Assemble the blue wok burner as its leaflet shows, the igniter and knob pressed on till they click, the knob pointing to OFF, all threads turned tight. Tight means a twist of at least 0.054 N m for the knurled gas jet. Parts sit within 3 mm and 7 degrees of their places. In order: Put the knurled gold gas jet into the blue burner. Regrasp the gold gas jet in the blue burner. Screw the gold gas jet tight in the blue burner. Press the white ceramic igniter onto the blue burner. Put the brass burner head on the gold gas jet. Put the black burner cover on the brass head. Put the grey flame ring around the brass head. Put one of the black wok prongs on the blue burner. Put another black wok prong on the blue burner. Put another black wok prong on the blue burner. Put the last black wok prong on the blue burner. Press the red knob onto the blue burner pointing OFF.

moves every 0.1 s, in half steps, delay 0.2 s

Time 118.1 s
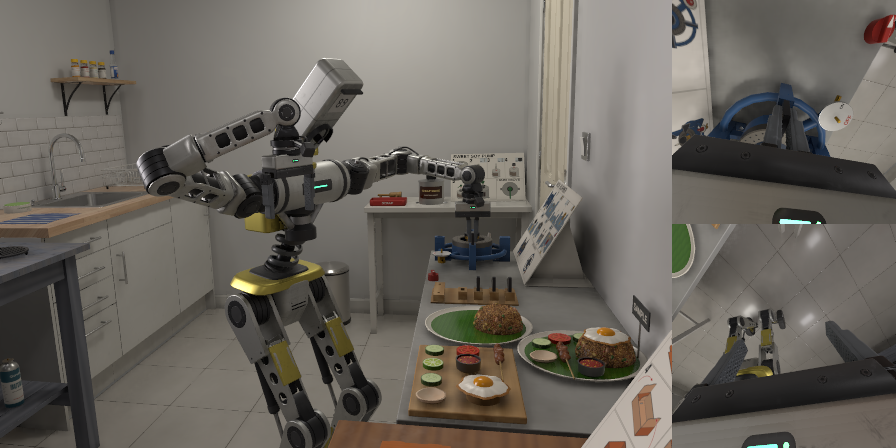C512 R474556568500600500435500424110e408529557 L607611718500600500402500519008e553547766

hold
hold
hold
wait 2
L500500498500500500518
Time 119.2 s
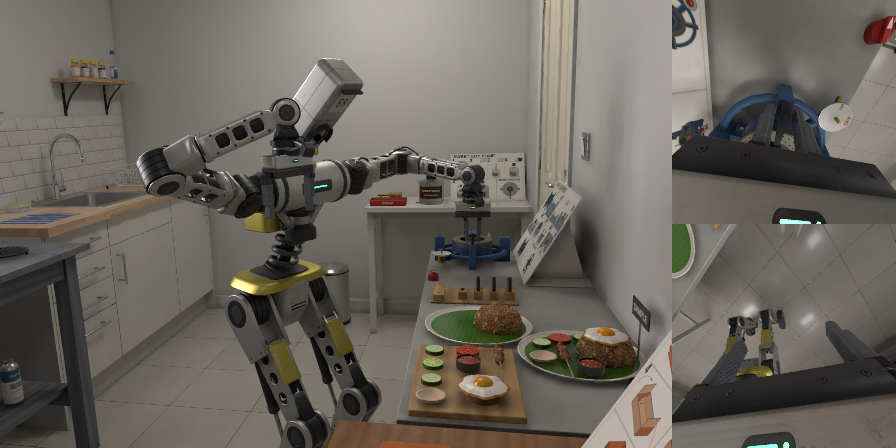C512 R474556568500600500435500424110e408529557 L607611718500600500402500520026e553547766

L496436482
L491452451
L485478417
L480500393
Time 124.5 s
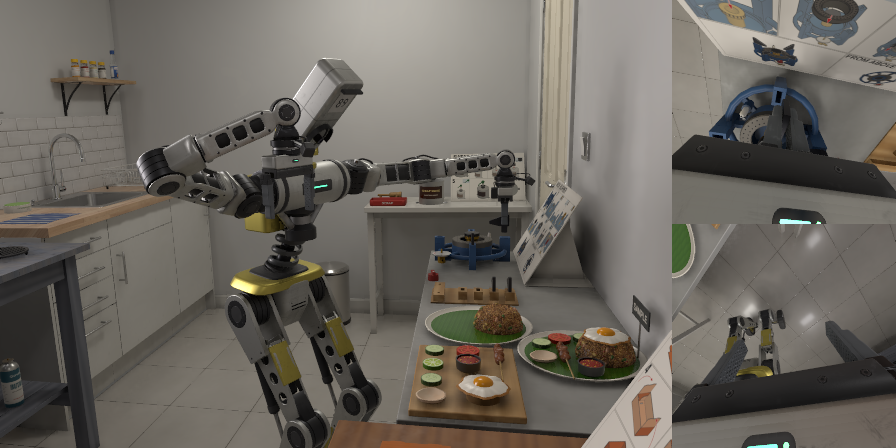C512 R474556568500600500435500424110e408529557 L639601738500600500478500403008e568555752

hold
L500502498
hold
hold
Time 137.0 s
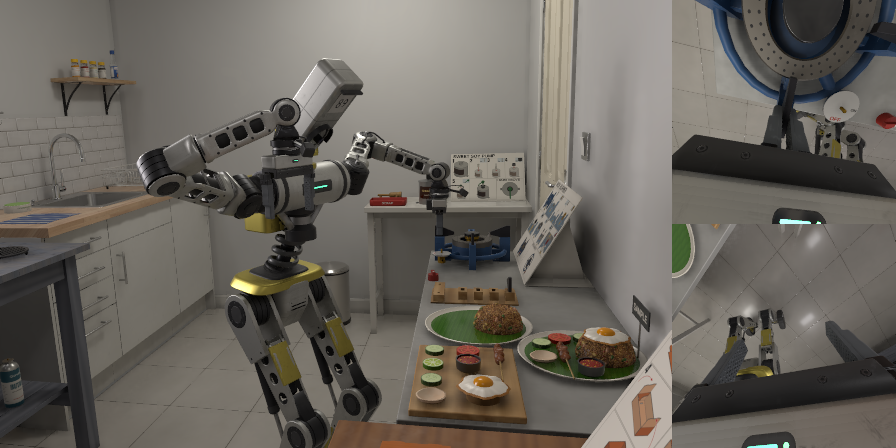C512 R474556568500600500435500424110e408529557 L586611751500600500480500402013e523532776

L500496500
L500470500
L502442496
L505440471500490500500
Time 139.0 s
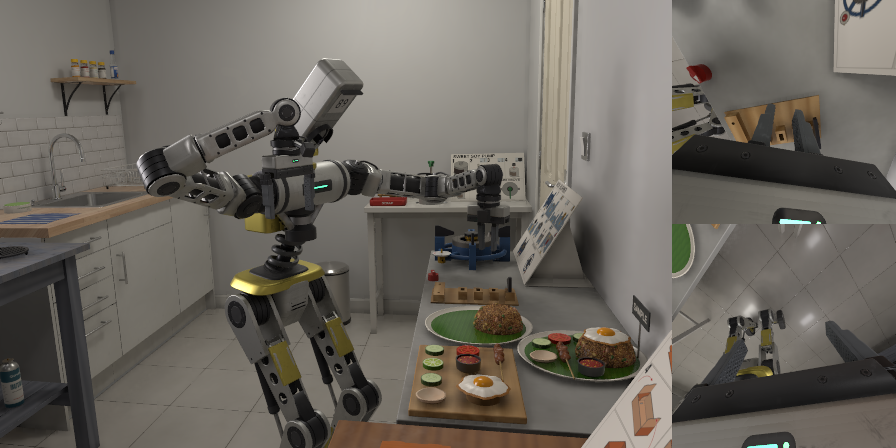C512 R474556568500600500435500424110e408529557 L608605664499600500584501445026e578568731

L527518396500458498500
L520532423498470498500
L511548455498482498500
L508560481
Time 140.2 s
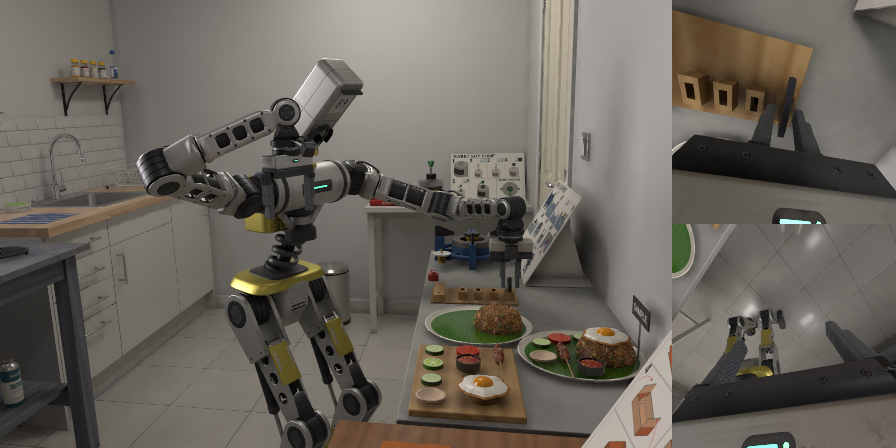C512 R474556568500600500435500424110e408529557 L615624637500600500598500480026e580577700

hold
hold
hold
L500500500500498500475
hold
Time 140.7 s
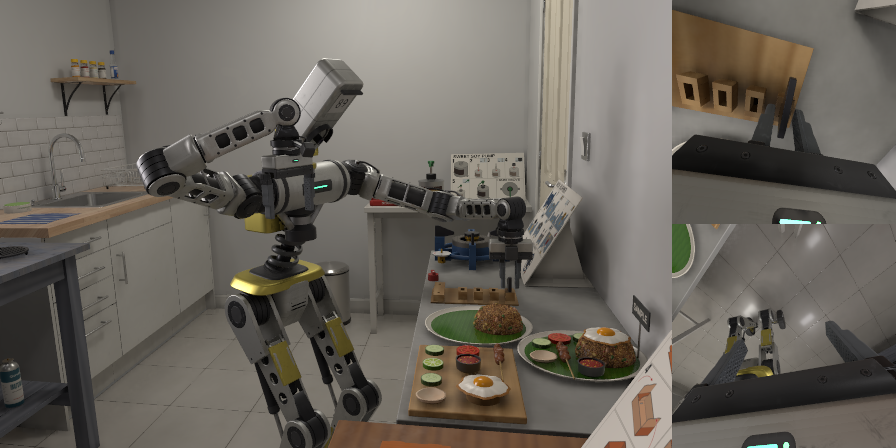C512 R474556568500600500435500424110e408529557 L615624637500600500598500480026e580577700

L500500500500500500500
hold
L500486500e504488502
L500456500
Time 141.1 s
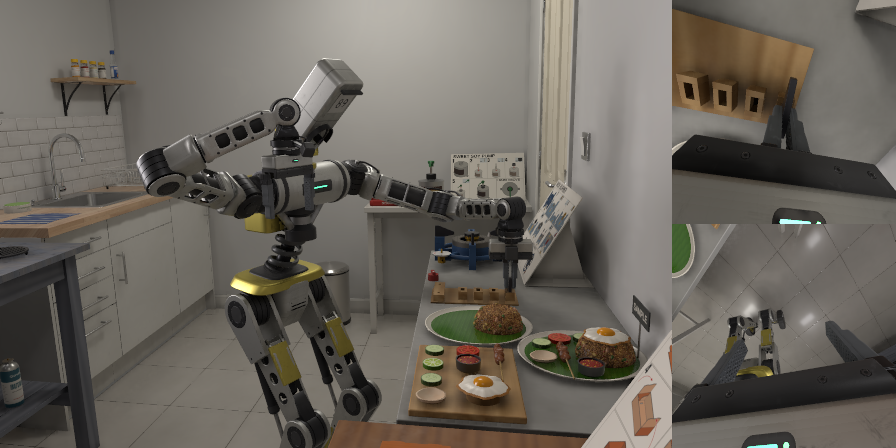C512 R474556568500600500435500424110e408529557 L615624637500600500598500481008e580577700

L502436514500510500500
L507442546500530500500
L514456577500552500500
L517466603500568500500
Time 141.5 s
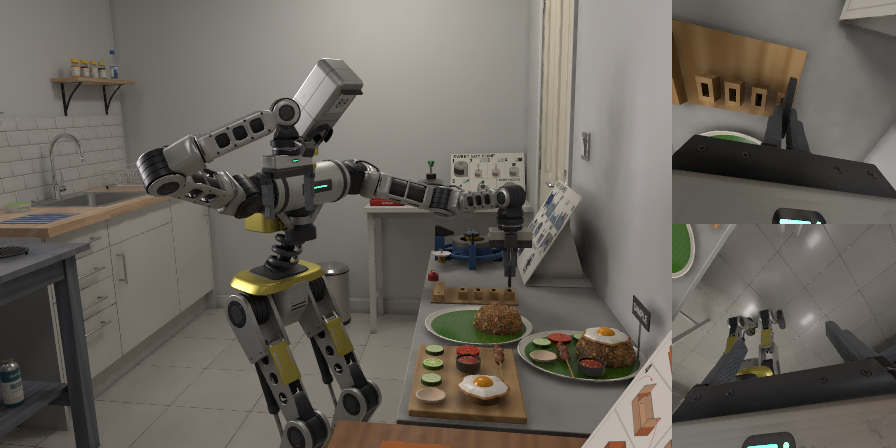C512 R474556568500600500435500424110e408529557 L615615639500600500597500474008e581574701

L518472615500576502500
L519474619502580502500
L517474619502580500500
L513476619502580500500
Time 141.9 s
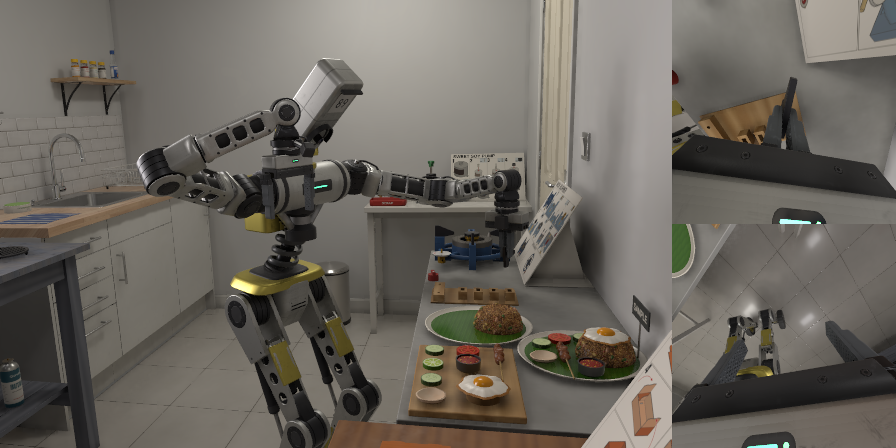C512 R474556568500600500435500424110e408529557 L619608662500600499571499429008e581569719

L511476620500580500500
L511478618500580502500
L509476618502580500500
L505476620502582500500
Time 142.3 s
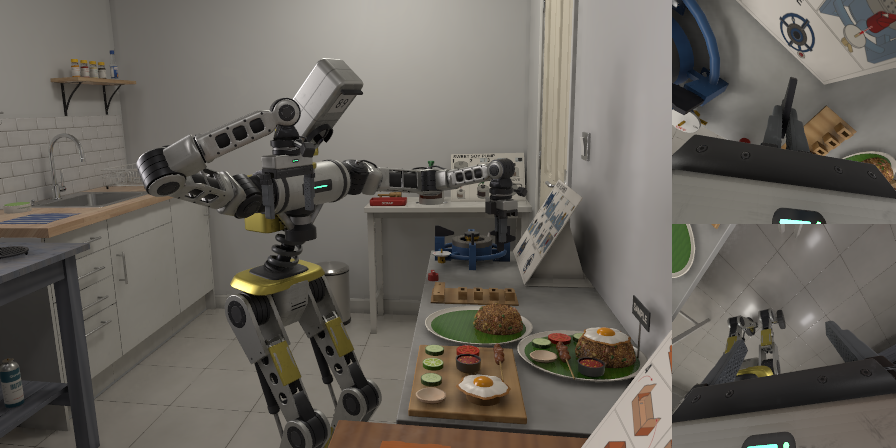C512 R474556568500600500435500424110e408529557 L622603688500600499518499402008e576563740

L503476620502582500500
L501478619502580500500
L499478619500580500500
L497478619500582500500
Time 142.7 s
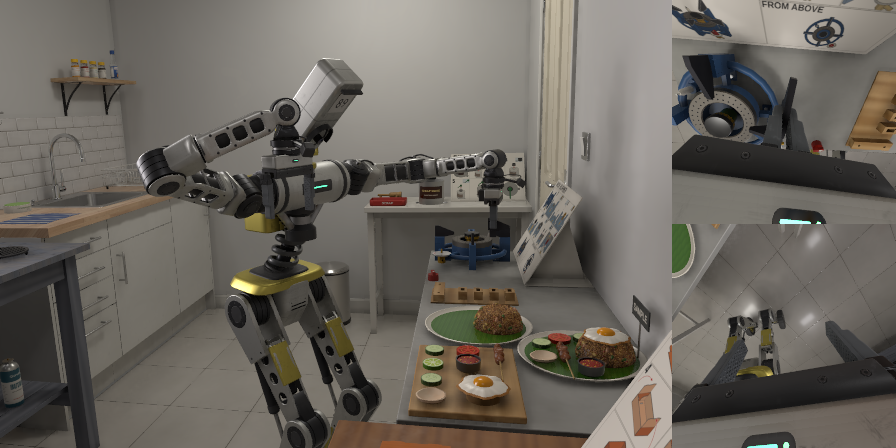C512 R474556568500600500435500424110e408529557 L622598711500600500465500406008e566554755

L497484621502582500500e458472535
L495496619502580500500
L489508618502580500500
L487518620502580500500
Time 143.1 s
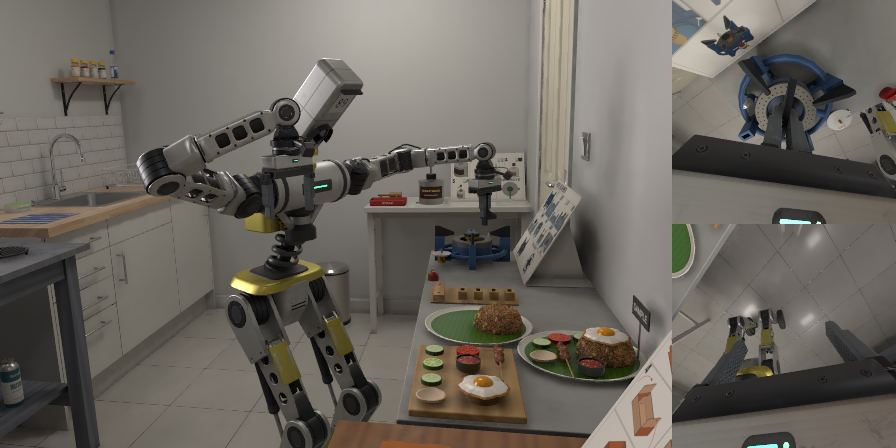C512 R474556568500600500435500424110e408529557 L622594741500600499413500450008e555546765

L488522610502574500500
L491526587502560500500
L494524559502542500500
L496520533500524500500
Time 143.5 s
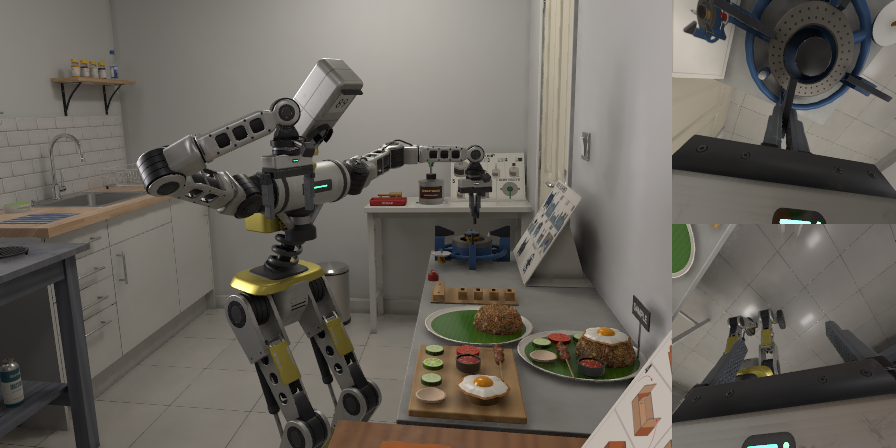C512 R474556568500600500435500424110e408529557 L619598763500600500400500499008e547542769

L497514512500510500500
L500508504
L500506500
hold
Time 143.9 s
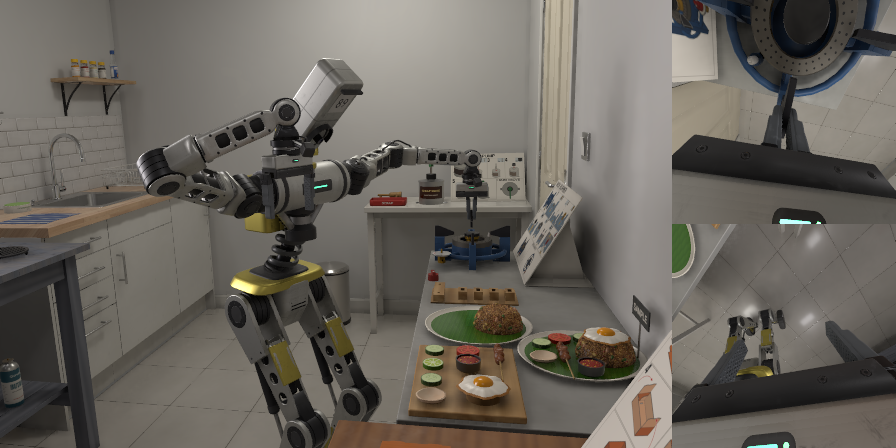C512 R474556568500600500435500424110e408529557 L618602772500600500402500520008e546542770

hold
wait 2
L498502502498500500500
L498504502
L500508500
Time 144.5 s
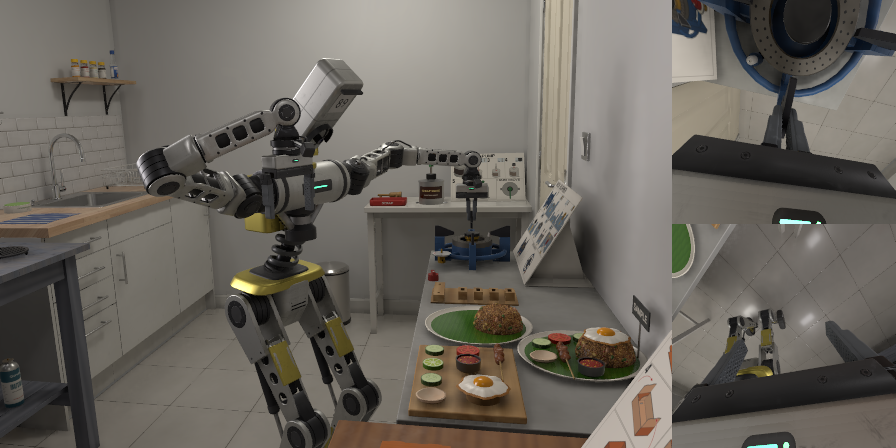C512 R474556568500600500435500424110e408529557 L618603772500600500402500520008e546542770

L500510498
L500510500
L500510500
L500512502
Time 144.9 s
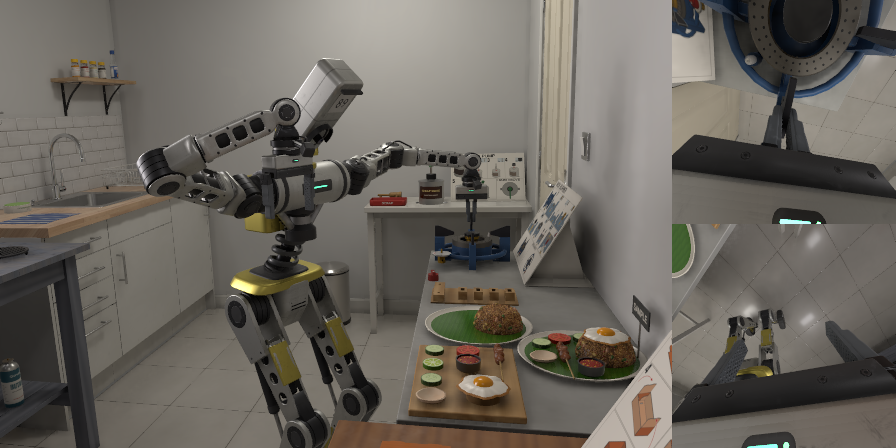C512 R474556568500600500435500424110e408529557 L618605772500600499402500520008e546542770

L500514502
L500512502
L500510502
L500510502
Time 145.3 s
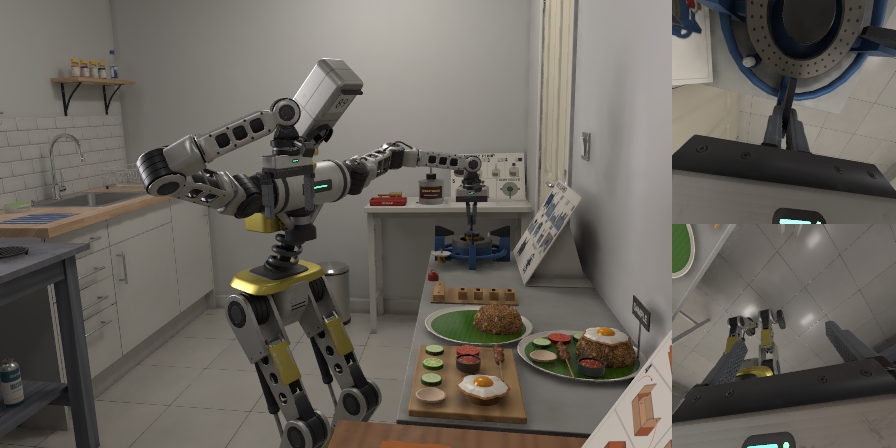C512 R474556568500600500435500424110e408529557 L618608772500600499402500520008e547542770

L500510504
L500510504
L500508504
hold
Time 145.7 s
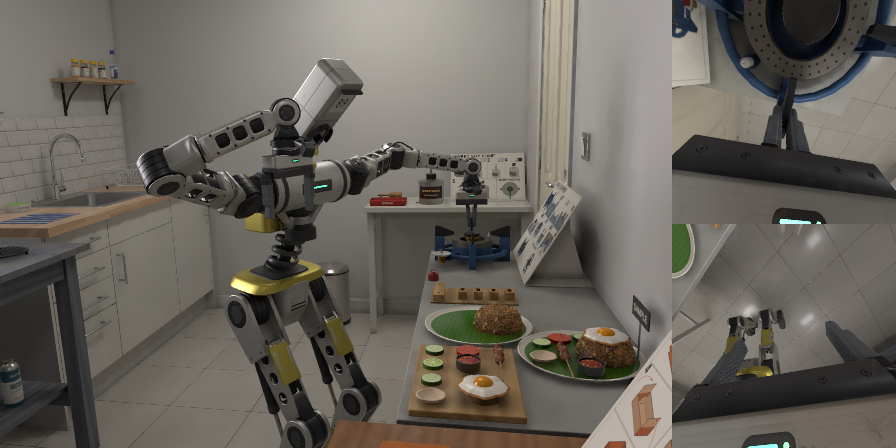C512 R474556568500600500435500424110e408529557 L618610772500600499402500520008e547543770

hold
L500500500500500500500
hold
hold
hold
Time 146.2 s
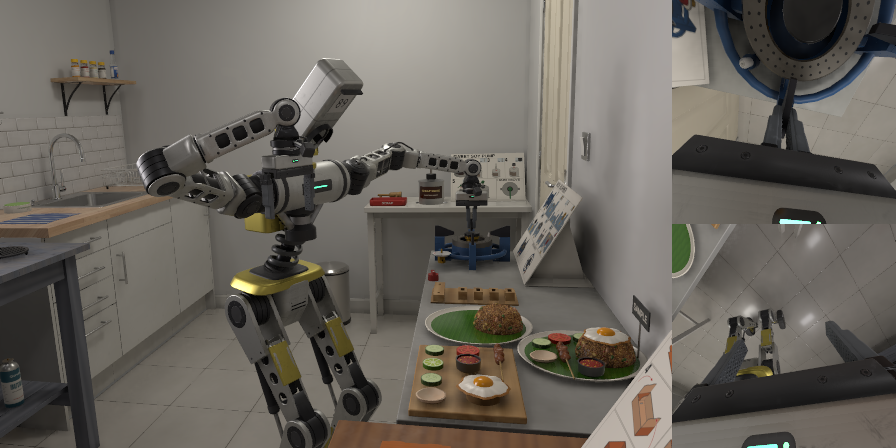C512 R474556568500600500435500424110e408529557 L618611772500600499402500520008e547543770

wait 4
L500500500500500500521
hold
hold
hold
L500494500
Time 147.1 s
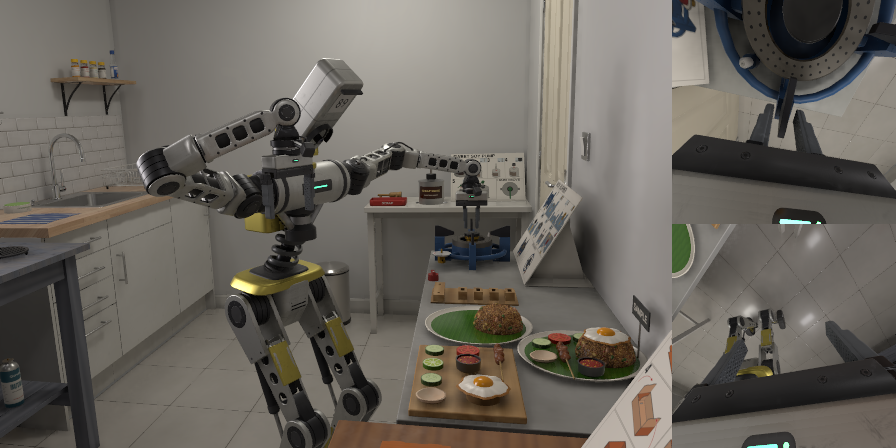C512 R474556568500600500435500424110e408529557 L618611772500600499402500520029e547543770

L500468500
L496440498
L483440476
L468458449
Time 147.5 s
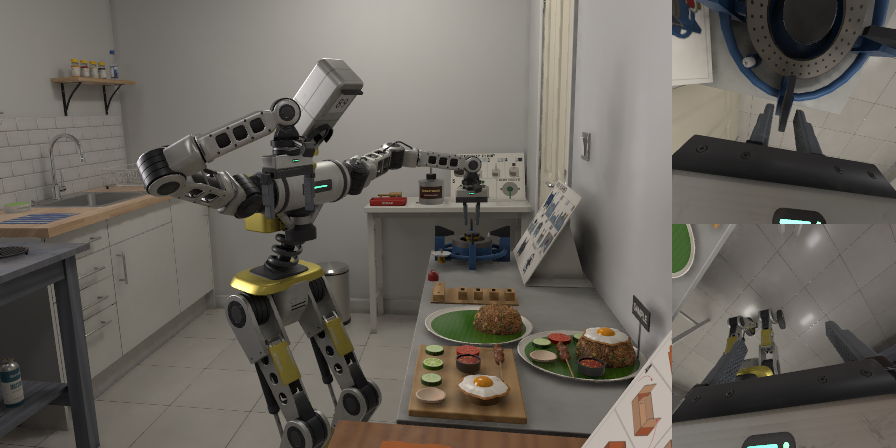C512 R474556568500600500435500424110e408529557 L618606772500600499402500520029e547542770

L455484422
L443502406500500500500
L438510396
L438512396
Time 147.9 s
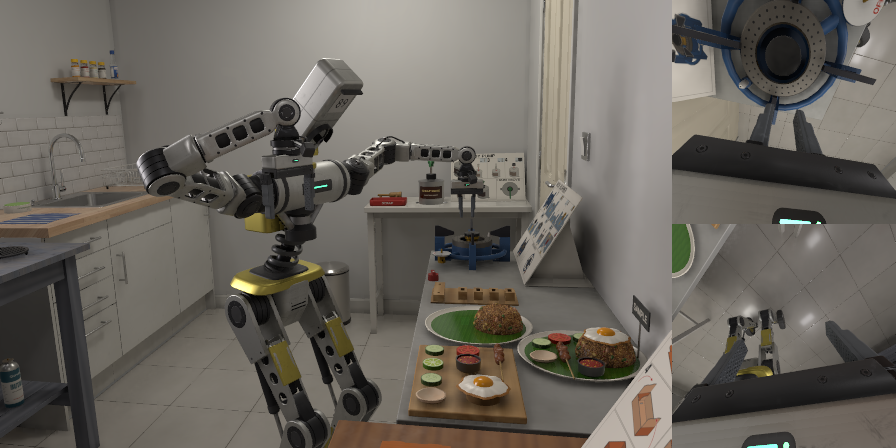C512 R474556568500600500435500424110e408529557 L610599759500600499402501520029e540538772

L441520398
L441528398
L441532398500498502500
L441532398e527516493
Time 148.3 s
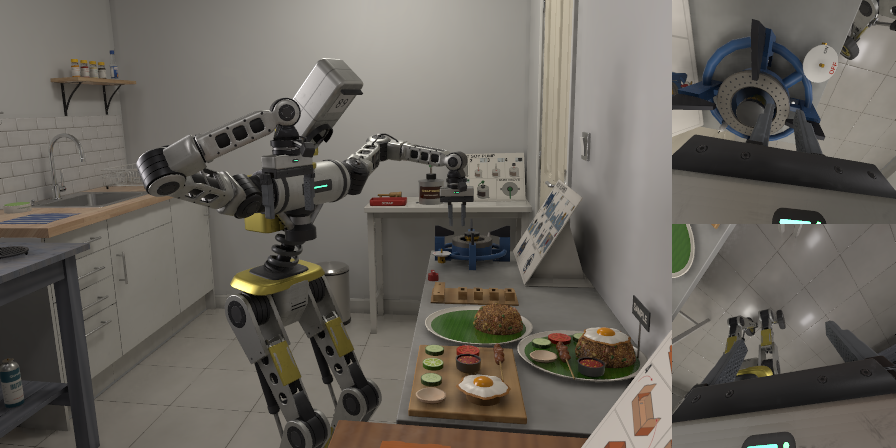C512 R474556568500600500435500424110e408529557 L597602736501600500402501520029e536535773

L441532398e537524490
L441532400498500500500
L441532402
L443530406
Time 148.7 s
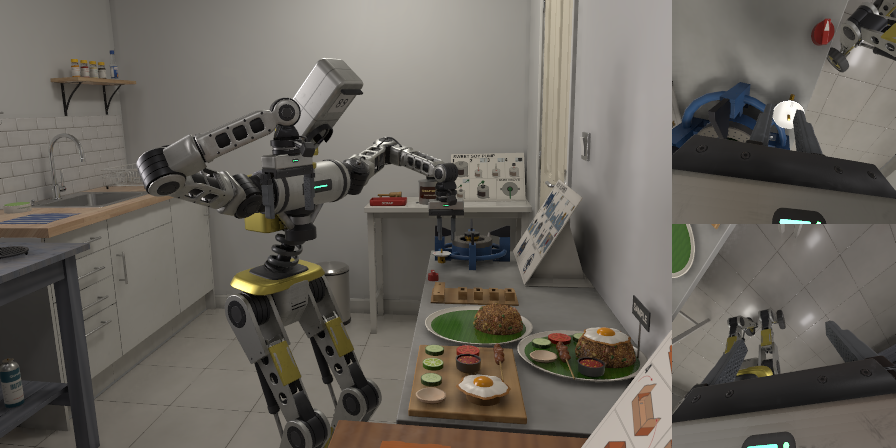C512 R474556568500600500435500424110e408529557 L584609714500600500402500519029e541538772

L453528423
L466524443
L480516464
L490512481
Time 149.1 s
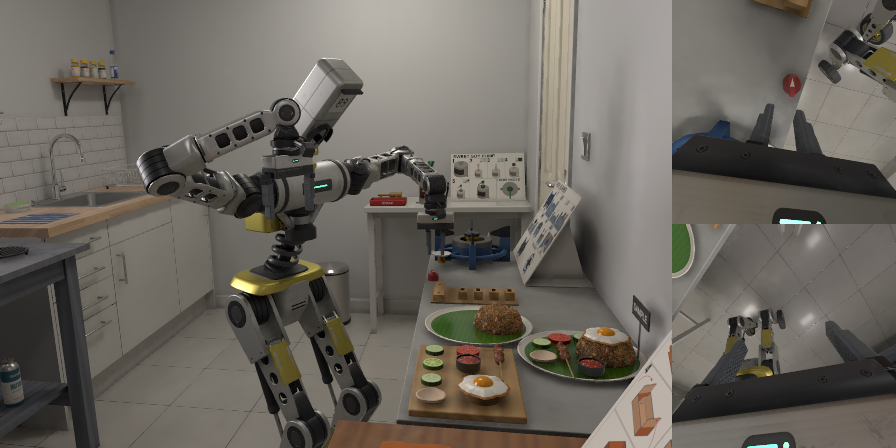C512 R474556568500600500435500424110e408529557 L573615696501600500402500519029e554546765

L495508494
L498506498
hold
hold
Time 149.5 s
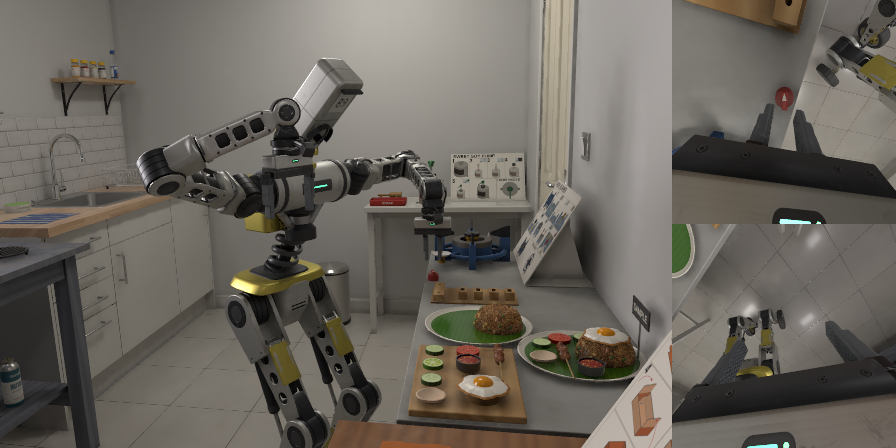C512 R474556568500600500435500424110e408529557 L571618692500600500402500519029e559549762

hold
L500508500500480500500
L500516500500464500500
L500532498500466502500
L500546498500478502500
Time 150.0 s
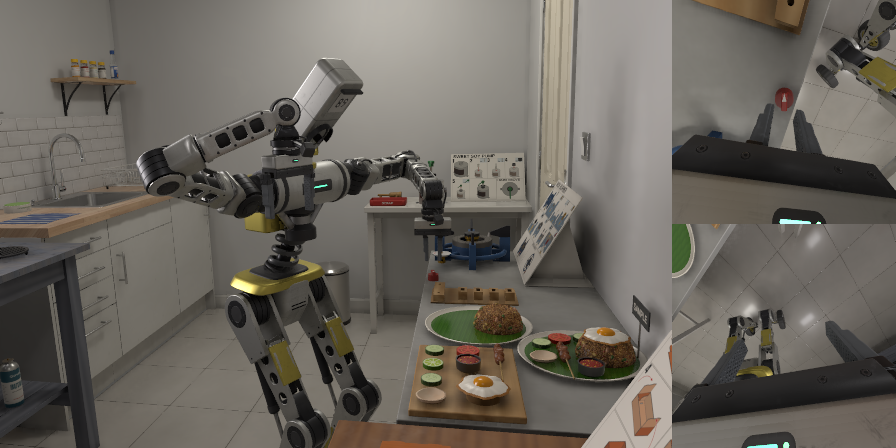C512 R474556568500600500435500424110e408529557 L571618692500600500401500517029e559550762

L500540500500488500500
L500524502
L500512500
L500506500
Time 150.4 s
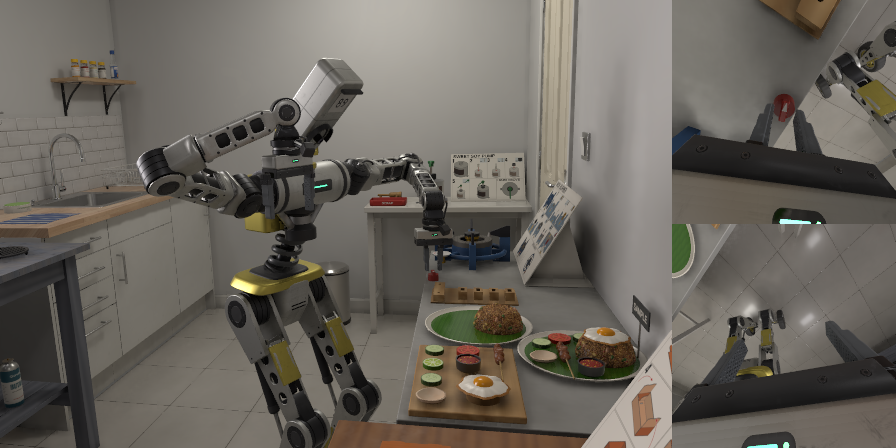C512 R474556568500600500435500424110e408529557 L571627691500600500400500494029e561552760

L500504500
hold
hold
hold
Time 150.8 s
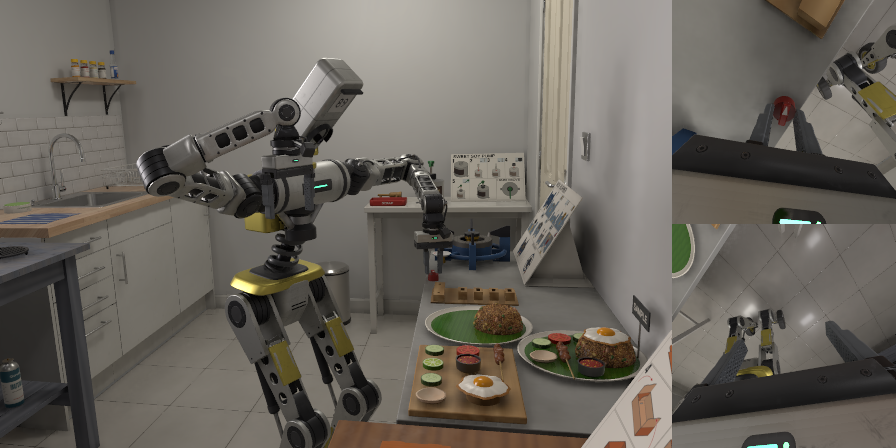C512 R474556568500600500435500424110e408529557 L571629692500600500400500494029e561552760

L500500500500500500472
hold
hold
hold
L500494500
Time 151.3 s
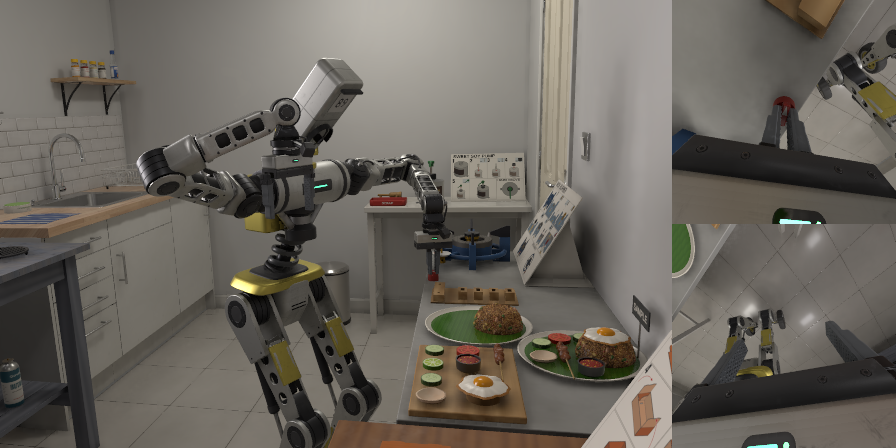C512 R474556568500600500435500424110e408529557 L571629691500600500400500494010e561552760

L500482500
L503466506500512500500
L508452521500534500500
L512446535500554500500
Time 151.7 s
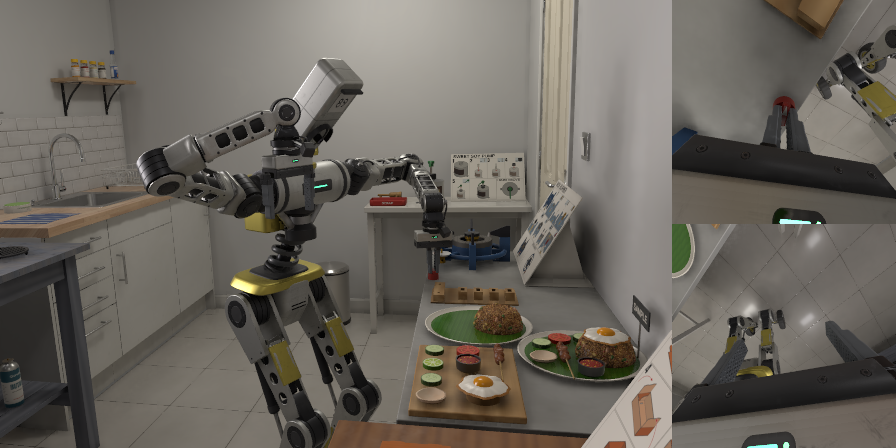C512 R474556568500600500435500424110e408529557 L571628692500600500400500494009e561552760

L515452545500566500500
L517462548500574500500e453468529
L519470548500576500500
L519476548500576500500
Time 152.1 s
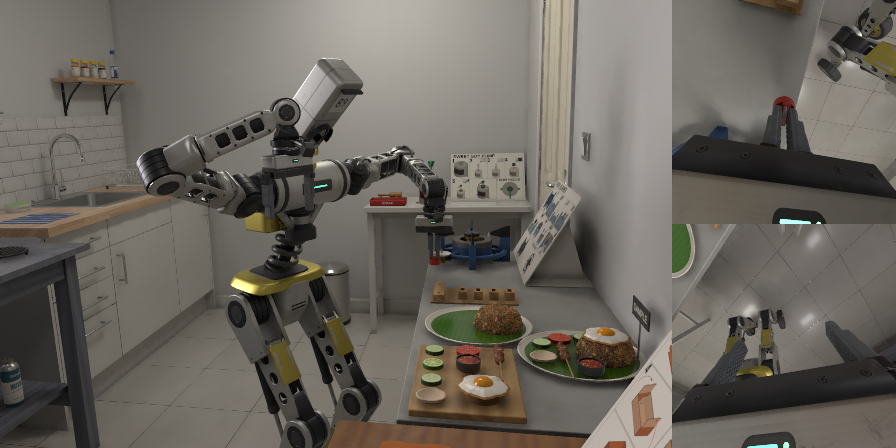C512 R474556568500600500435500424110e408529557 L573616698500600500405500530009e553544766

L520480550500578498500
L520482550500578498500
L517484548502576500500
L517488548502576500500e469494511
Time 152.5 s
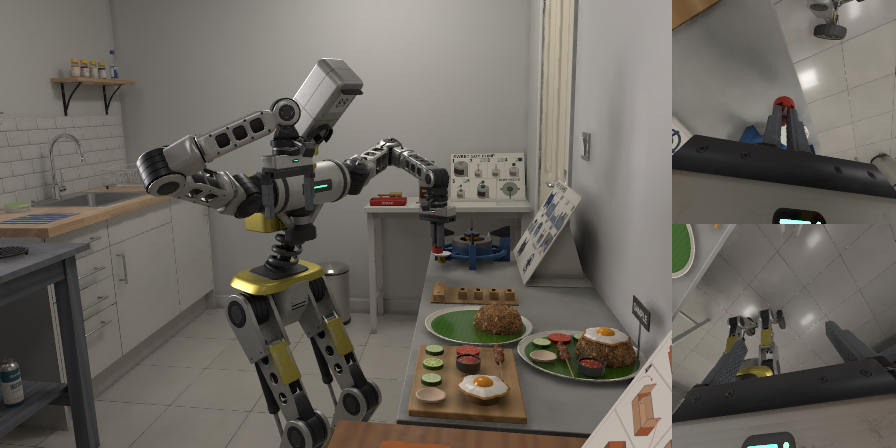C512 R474556568500600500435500424110e408529557 L577610709500600499437500578009e543538771

L517492548500574500500
L515498543500566500500
L512506533500552498500
L508510521500536498500
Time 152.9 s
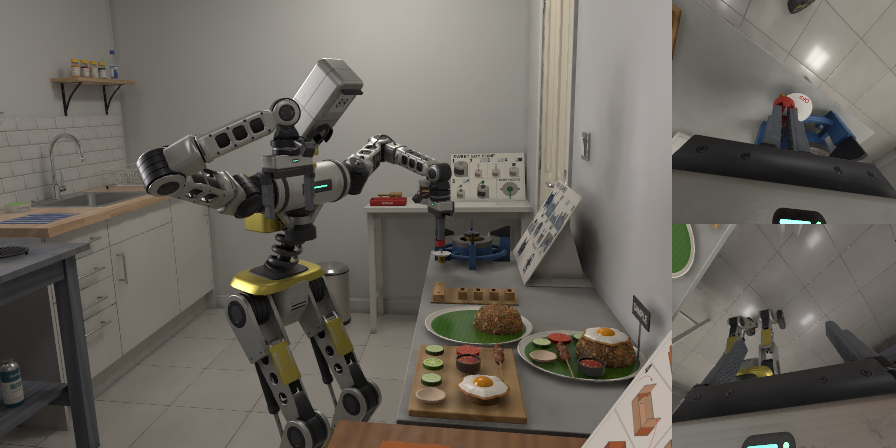C512 R474556568500600500435500424110e408529557 L581608719500600500482500598009e536535773

L505512511500520500500
L503512506502510500500
L502508502
L500504500
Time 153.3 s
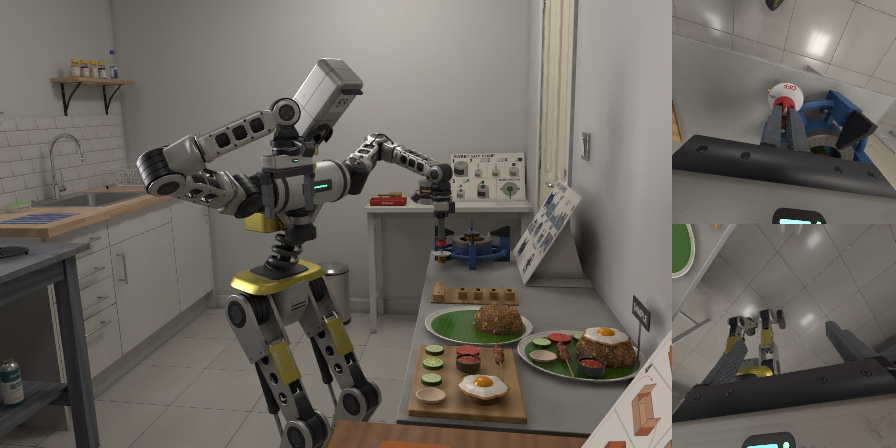C512 R474556568500600500435500424110e408529557 L583610725500600499518501598009e533534774

hold
hold
hold
L500502500498500502500
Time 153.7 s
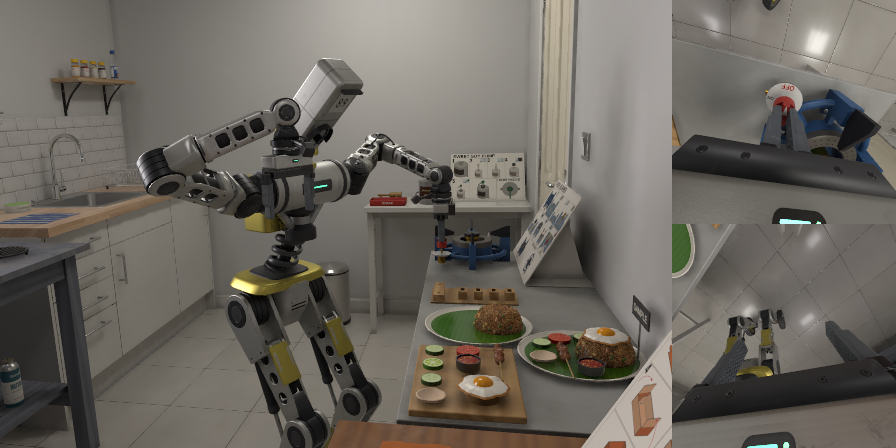C512 R474556568500600500435500424110e408529557 L583611725500600500520500598009e534534774

L500504500
L500506500
L500508500
L500510500
L500510500
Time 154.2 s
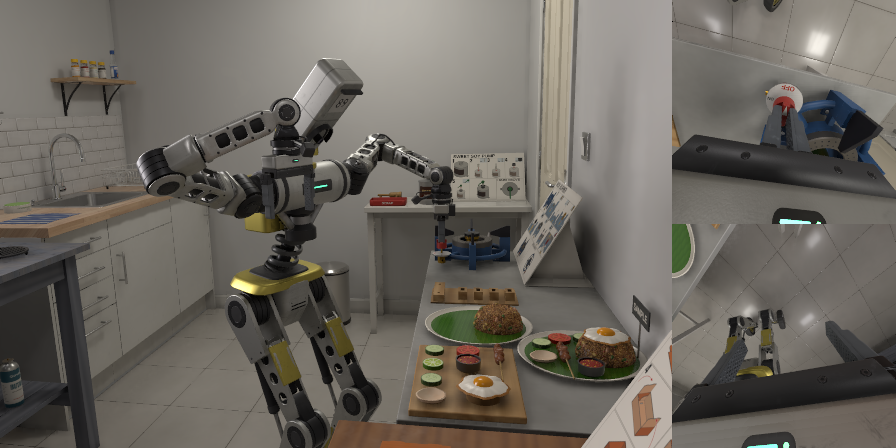C512 R474556568500600500435500424110e408529557 L583612725499600499520501598009e534534774

L500510500
L500512500
L500512500
L500510500
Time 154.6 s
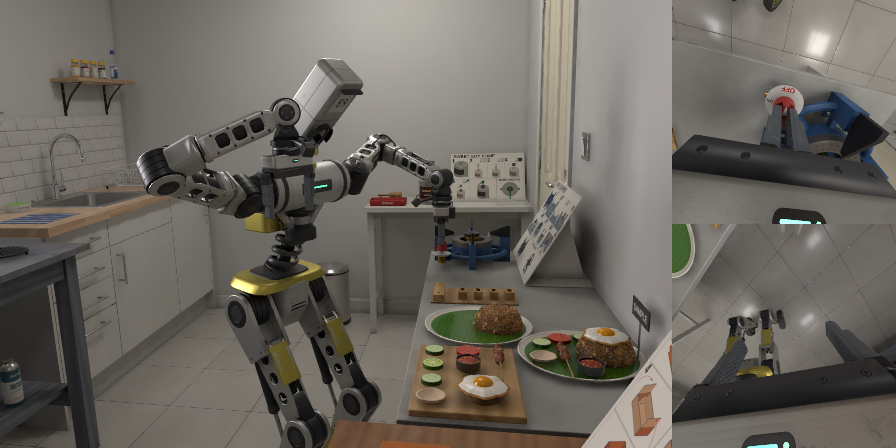C512 R474556568500600500435500424110e408529557 L583614725499600499520501598009e535535774

L500510500
L500512500
L500516500
L500520500
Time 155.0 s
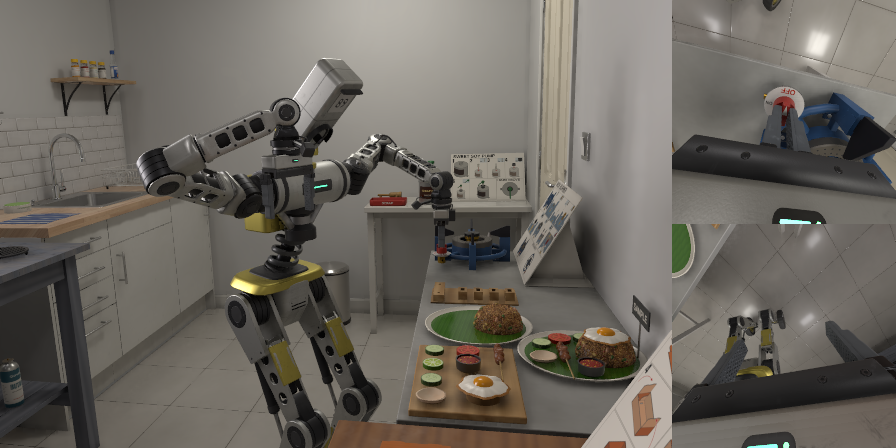C512 R474556568500600500435500424110e408529557 L583616726500600499520501598009e536535773

L500524500
L502502500
L500502500
hold
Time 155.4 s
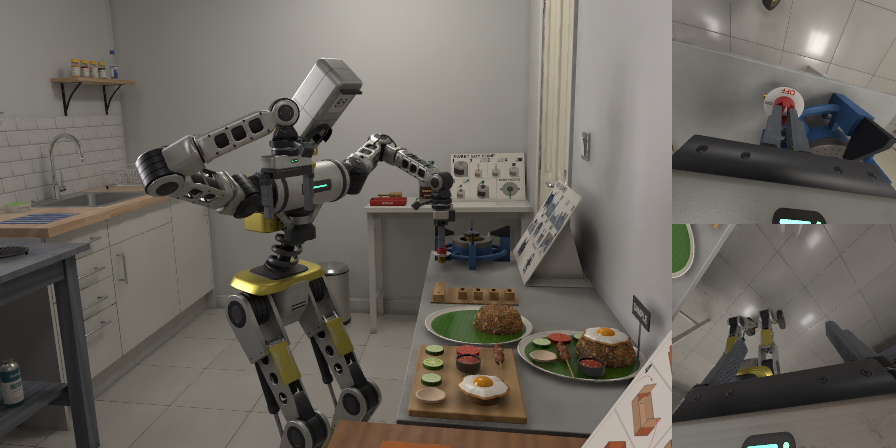C512 R473556568500600500435500424110e408529557 L583616726500600500520500598009e536535773

hold
hold
hold
L500498500
L500496500
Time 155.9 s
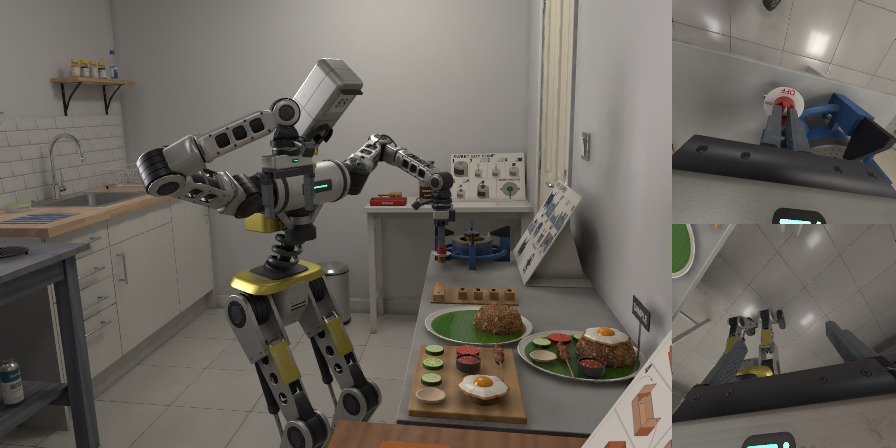C512 R474556568500600500435500424110e408529557 L583616726500600499520501598009e536535773

hold
hold
L500500500
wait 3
L500500500500500500540
L500500500500500500540
L500500500500500500540
L500500500500500500515
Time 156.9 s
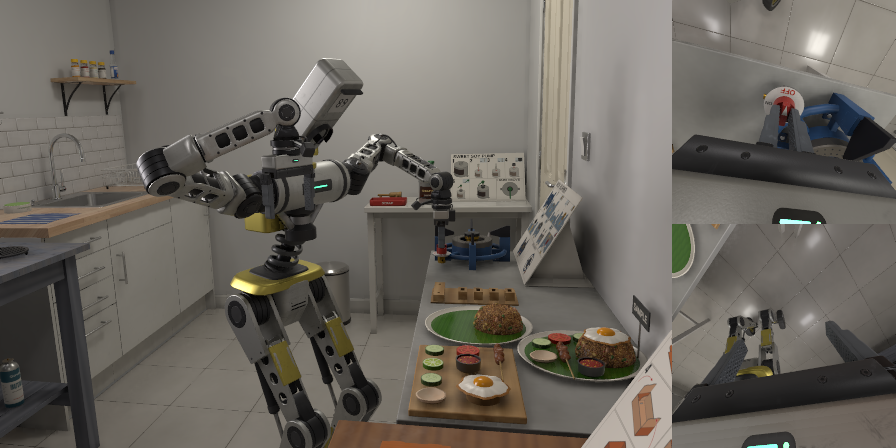C512 R474556568500600500435500424110e408529557 L583616726500600499520501598014e536535773

hold
hold
L500494500
L498480500
L498460500
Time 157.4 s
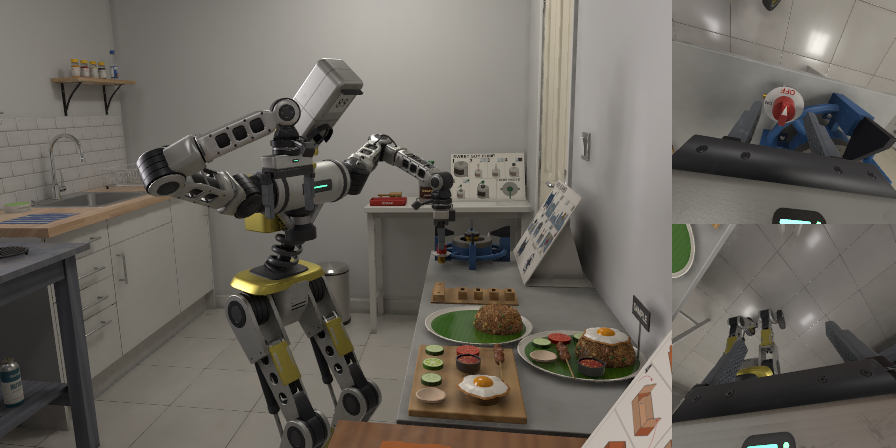C512 R474556568500600500435500424110e408529557 L583616726500600499520501598060e536535773

L500432500500500502500
L500410500
L500400500
L500408500
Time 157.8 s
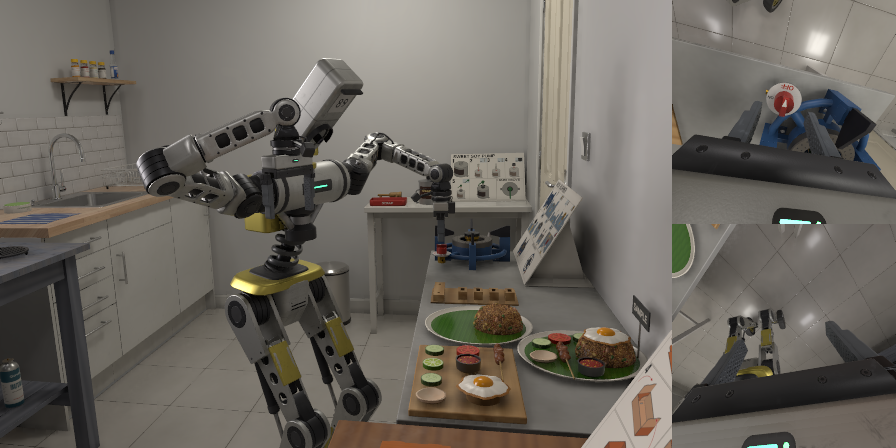C512 R474556568500600500435500424110e408529557 L583609726500600499520501598060e533533774

L500432500
L500458500
L500482500
hold
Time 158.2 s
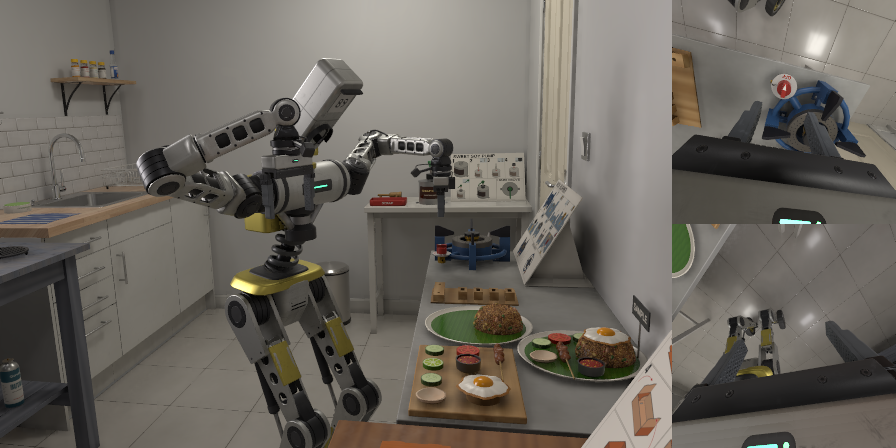C512 R474556568500600500435500424110e408529557 L583588726499600499520501598060e530532775

hold
hold
hold
hold
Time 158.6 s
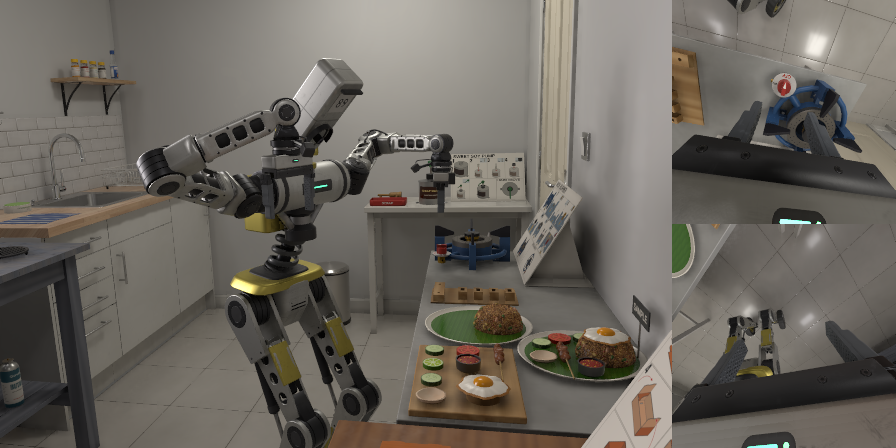C512 R474556568500600500435500424110e408529557 L583585726499600500520501598060e530532774

hold
hold
hold
hold
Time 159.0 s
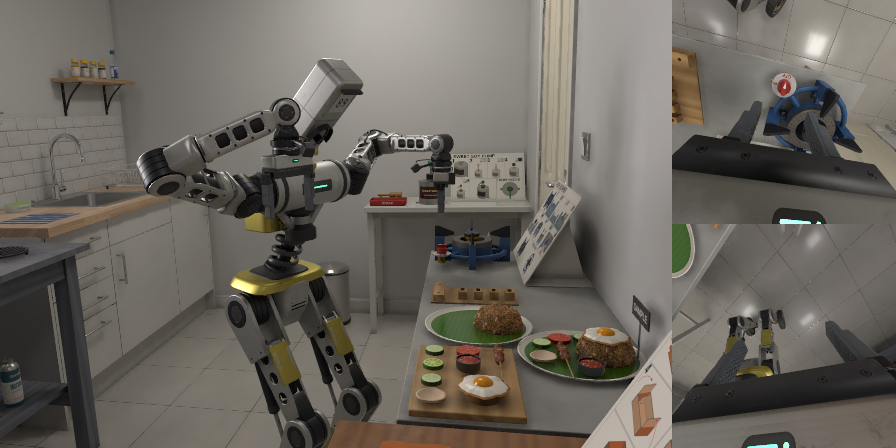C512 R474556568500600500435500424110e408529557 L583585726499600500520501598060e530532774

hold
hold
hold
hold
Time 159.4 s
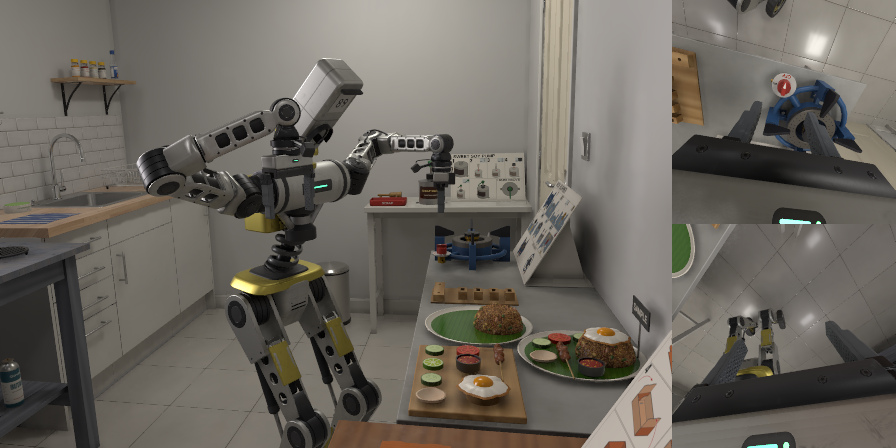C512 R474556568500600500435500424110e408529557 L583585726499600500520501598060e530532774

done
